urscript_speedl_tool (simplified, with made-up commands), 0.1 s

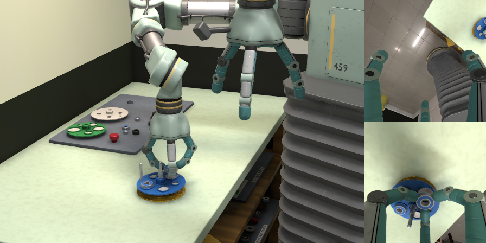R -34 591 1280, 0 100 0, 91 0 -42, 29, tips 0 -22 132, 20 11 132, -19 11 132. L 115 308 962, 0 100 0, -70 0 72, 142, tips 0 82 147, 71 -41 147, -71 -41 147. Base. Camera 1430, 0 34 94, 100 1 0

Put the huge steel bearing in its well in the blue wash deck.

right: speedl(in_tool([0.003, -0.002, 0.023, 0.00, 0.00, 0.00]), a=5)
right: rq_move(231)
right: set_thumb([0.000, 0.000, 0.000])
right: set_index([0.000, 0.000, 0.000])
right: set_middle([0.000, 0.000, 0.000])
left: speedl(in_tool([0.000, 0.000, 0.000, 0.00, 0.00, 0.00]), a=5)
left: rq_move(0)
left: set_thumb([0.000, 0.000, 0.000])
left: set_index([0.000, 0.000, 0.000])
left: set_middle([0.000, 0.000, 0.000])
set_base([0.000, 0.000, 0.00])
